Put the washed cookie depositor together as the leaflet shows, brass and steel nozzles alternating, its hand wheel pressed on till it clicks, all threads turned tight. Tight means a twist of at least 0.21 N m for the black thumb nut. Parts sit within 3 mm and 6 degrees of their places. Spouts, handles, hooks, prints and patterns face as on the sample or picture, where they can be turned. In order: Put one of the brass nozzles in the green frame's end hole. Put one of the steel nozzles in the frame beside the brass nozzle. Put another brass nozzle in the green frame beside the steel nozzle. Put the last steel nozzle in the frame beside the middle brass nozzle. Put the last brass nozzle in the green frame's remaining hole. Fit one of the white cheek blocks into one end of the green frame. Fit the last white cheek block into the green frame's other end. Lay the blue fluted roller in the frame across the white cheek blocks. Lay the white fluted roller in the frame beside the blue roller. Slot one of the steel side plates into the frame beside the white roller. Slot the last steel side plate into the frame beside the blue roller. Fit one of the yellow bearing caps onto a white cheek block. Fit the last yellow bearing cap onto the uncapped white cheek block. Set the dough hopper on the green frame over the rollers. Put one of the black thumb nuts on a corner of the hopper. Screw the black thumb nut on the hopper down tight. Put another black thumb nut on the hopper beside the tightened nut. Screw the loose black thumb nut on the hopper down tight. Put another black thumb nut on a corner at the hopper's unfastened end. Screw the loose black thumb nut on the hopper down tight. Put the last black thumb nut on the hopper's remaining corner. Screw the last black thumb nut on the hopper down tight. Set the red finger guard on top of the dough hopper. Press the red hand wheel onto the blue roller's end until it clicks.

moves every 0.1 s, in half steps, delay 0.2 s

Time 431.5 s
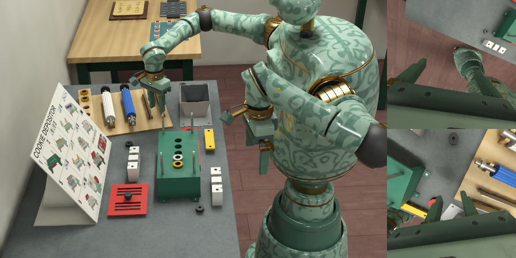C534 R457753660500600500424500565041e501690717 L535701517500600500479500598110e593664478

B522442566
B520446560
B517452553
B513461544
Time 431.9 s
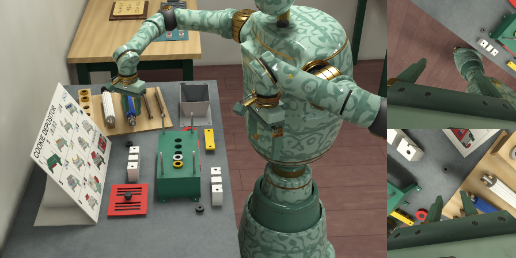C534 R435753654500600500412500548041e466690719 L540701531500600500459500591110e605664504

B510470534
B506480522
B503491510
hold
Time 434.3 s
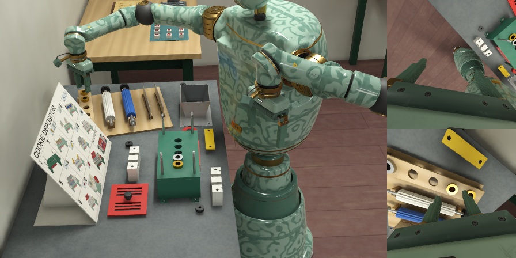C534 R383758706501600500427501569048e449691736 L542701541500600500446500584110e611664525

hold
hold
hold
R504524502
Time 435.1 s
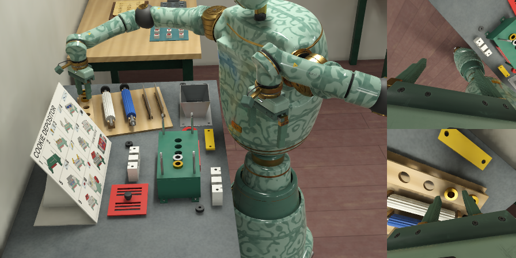C534 R384766706500600500427500569048e449693735 L542701541500600500446500584110e611664525

hold
hold
R500500500500500500472
hold
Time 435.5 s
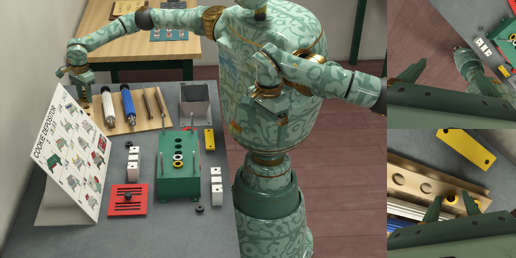C534 R384769706500600500427500569048e448695734 L542701541500600500446500584110e611664525

hold
hold
R500486500
R500460500
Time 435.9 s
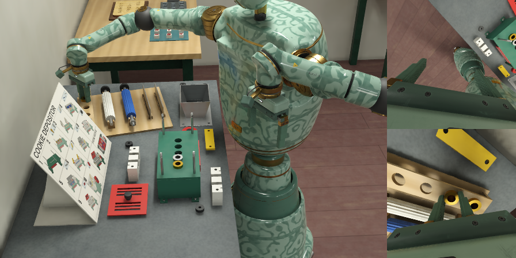C534 R384769706500600500427500569031e448695734 L542701541500600500446500584110e611664525

R502436499
R503422498500498500500
R514418488500494500500
R529414471500492500500
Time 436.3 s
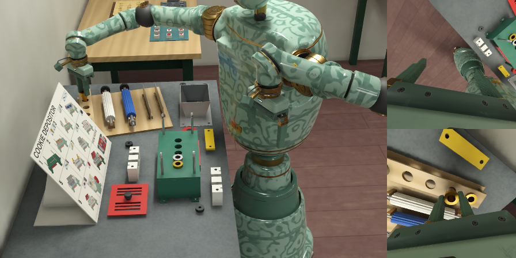C534 R384759706500600500427500569031e449692736 L542701541500600500446500584110e611664525

R548424450500488500500e510468518
R563444433501486497500
R572460422501486497500
R576468416499484498500
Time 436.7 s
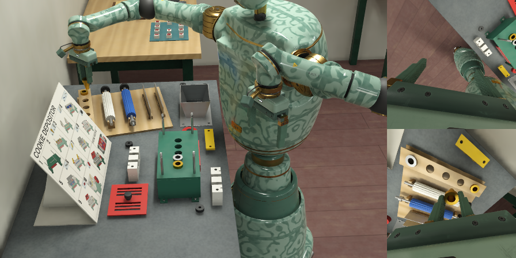C534 R391743699499600500423499563031e451686740 L542701541500600500446500584110e611664525

R577472418499482498500
R577474418499482498500
R579480417499482498500
R579484414499482498500
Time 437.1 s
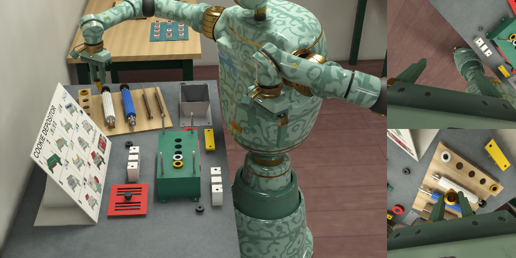C534 R407736681499600500415499553031e451683740 L542701541500600500446500584110e611664525

R579488414499480498500
R579492417501480497500
R579496417501480497500
R579498414499480498500
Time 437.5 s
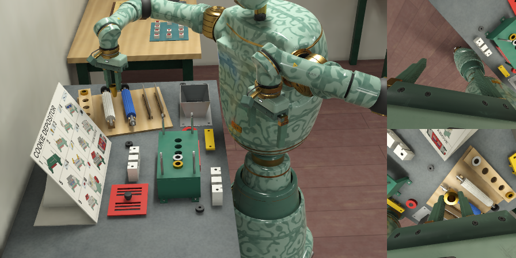C534 R422733665499600500410499543031e448682734 L542701541500600500446500584110e611664525

R579500414499480498500
R578502415499480498500
R578506415499480498500e479498415
R578510415499480498500
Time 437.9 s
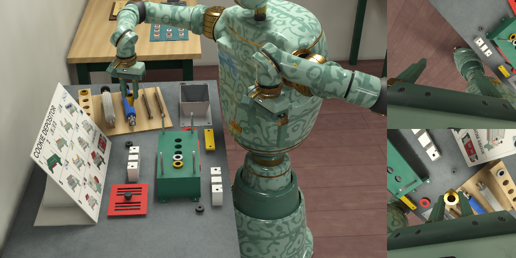C534 R441732645500600501404500527031e442682720 L542701541500600500446500584110e611664525

R579512417499482498500
R579514417497484499500
R577518418497484499500
R576520416499484498500
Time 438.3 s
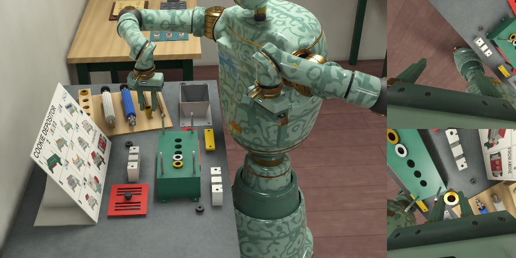C534 R457735627500600501401500513031e438682700 L542701541500600500446500584110e611664525

R576526419500484500500
R574532420500486500500
R559540438499490498500
R534552465497494499500
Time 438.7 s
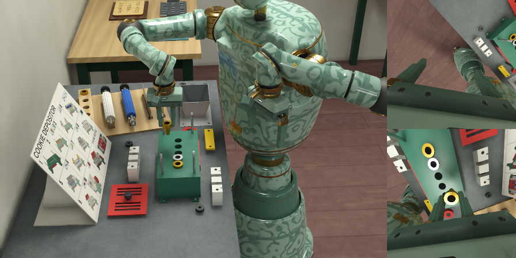C534 R474740610499600501400499501031e440685677 L542701541500600500446500584110e611664525

R514546485497496499500
R505522497
hold
hold
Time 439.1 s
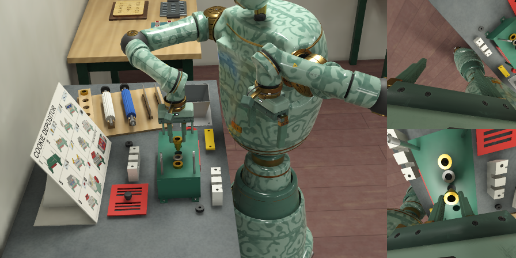C534 R480749603500600500400500497031e444691666 L542701541500600500446500584110e611664525

R499506503
R498512504499502498500
R498514504
R499514503
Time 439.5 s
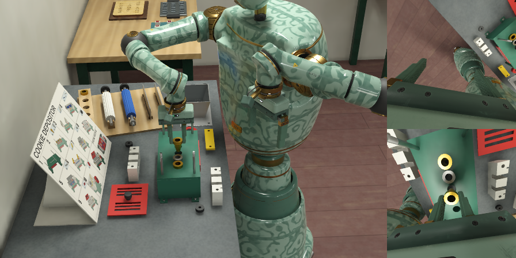C534 R480750603500600500400500497031e444692666 L542701541500600500446500584110e611664525

R503512501
R502514499
R500522500
R500530500
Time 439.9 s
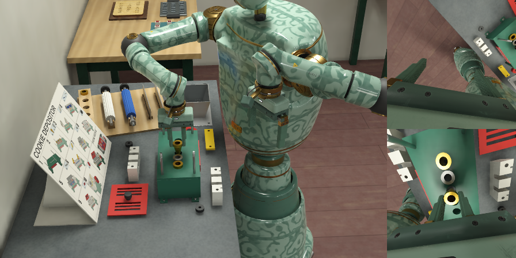C534 R480753603501600499400501498031e444694667 L542701541500600500446500584110e611664525

R501526502
R501518502
R500512500
R500508500
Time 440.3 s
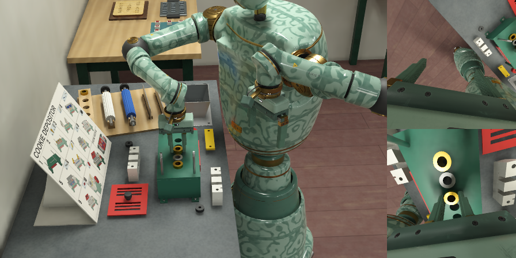C534 R480759603501600499400501497030e444697667 L542701541500600500446500584110e611664525

R500504500
hold
hold
R501504502500500500511
hold
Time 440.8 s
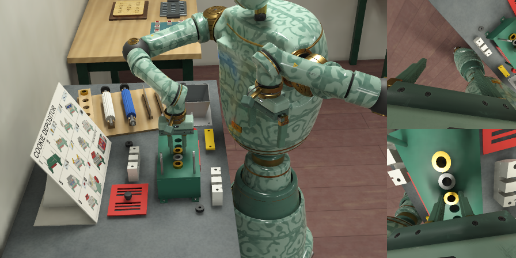C534 R480760603500600499400500498030e444698667 L543701541500600500446500584110e611664525

hold
hold
R498498501
R497472502
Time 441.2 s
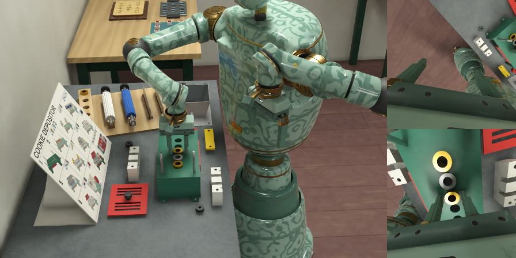C534 R480760603500600499400500498041e444698667 L543701541500600500446500584110e611664525

R493438505e493470507
R480410514500502500500
R466398525500508500500
R447400539500518500500
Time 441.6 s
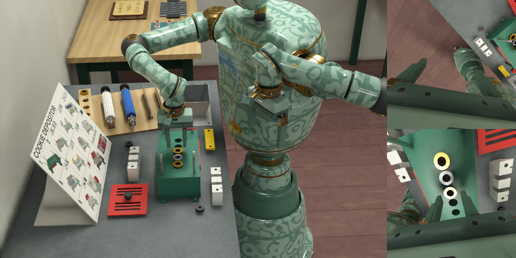C534 R479752604500600499400500498041e444695667 L542701541500600500446500584110e611664525

R432410549500526500500
R423418557502532499500
R418426561502536499500
R412436563503540501500
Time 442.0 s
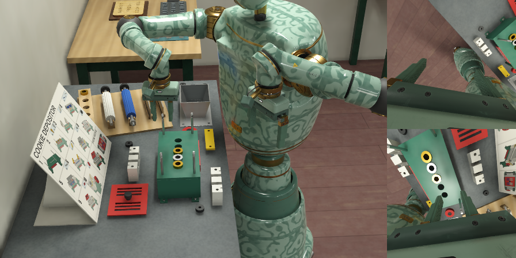C534 R466731612500600499401500513041e440682679 L542701541500600500446500584110e611664525

R409448565503542501500
R405462570501542502500
R400478573501544502500
R398496574503546501500
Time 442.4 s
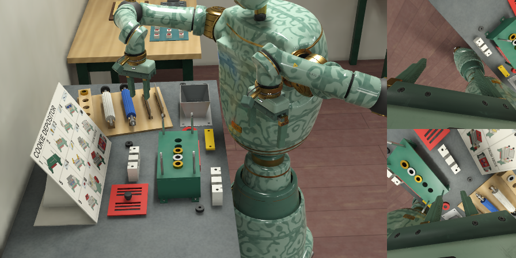C534 R450719624500600499407501538041e439674696 L542701541500600500446500584110e611664525

R400512573503546501500
R402530572501544502500
R406546569501544502500
R413564564501542502500
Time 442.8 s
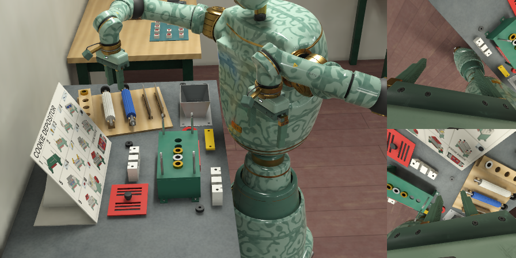C534 R426718642500600500428500569041e440674711 L542701541500600500446500584110e611664525

R420578560503540501500
R425586556503538501500
R431592552501534502500
R436596548499530503500
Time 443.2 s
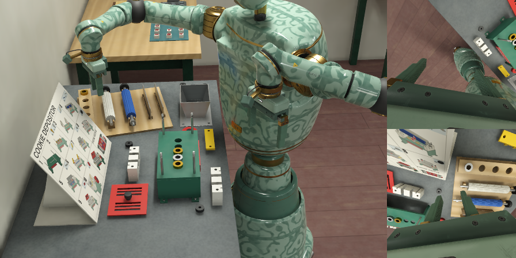C534 R409730653501600500449500586041e441681719 L542701541500600500446500584110e611664525

R442598542501524502500
R463586528501514502500
R483570511
R495540506
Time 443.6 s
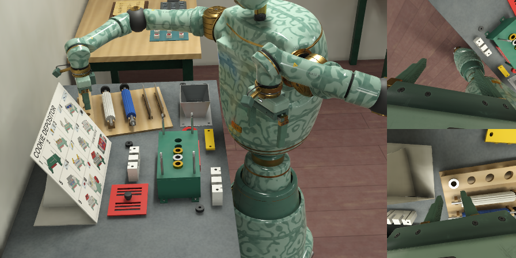C534 R394752664501600500471500596041e441690720 L542701541500600500446500584110e611664525

hold
hold
R502500499
R502504499500500500507
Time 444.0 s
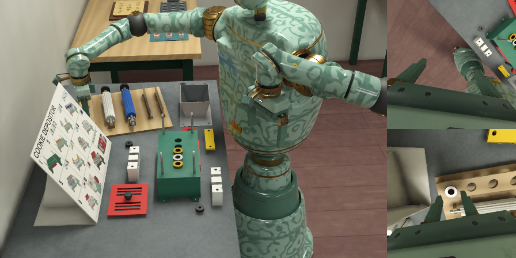C534 R393759665500600500471500596041e442694719 L542701541500600500446500584110e611664525

R502524499
R501544497
R499544498
R500532500
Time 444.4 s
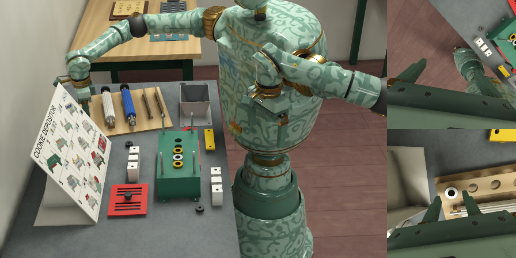C534 R393763665500600500471500596048e442695719 L542701541500600500446500584110e611664525

R501516502
hold
hold
hold
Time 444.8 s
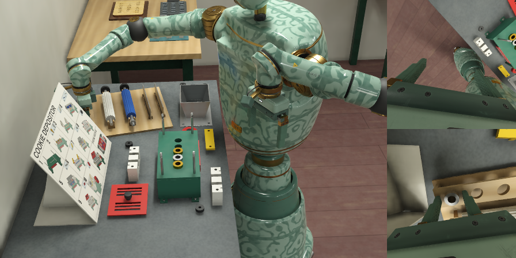C534 R393769665500600500471500596048e442699717 L542701541500600500446500584110e611664525

R503500501500500500472
hold
R500500500
hold
R500484500
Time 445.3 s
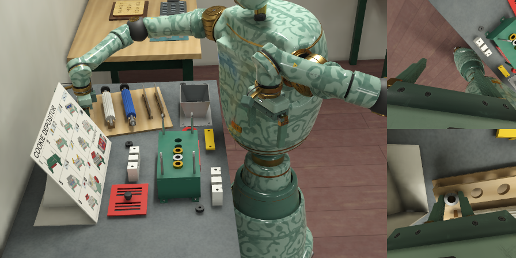C534 R393769665500600500471500596031e442699717 L542701541500600500446500584110e611664525

R500458500
R502434499
R504422499
R514414493500498500500
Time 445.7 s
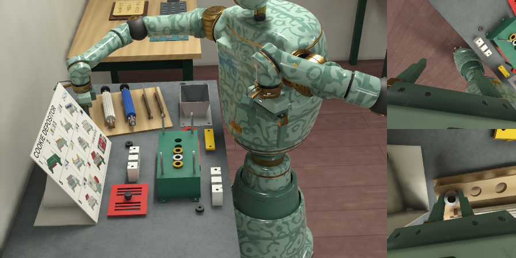C534 R393765665500600500471500596031e442697718 L542701541500600500446500584110e611664525

R531408481499494498500
R554410466499486498500
R572426453500476500500
R585440447500466500500
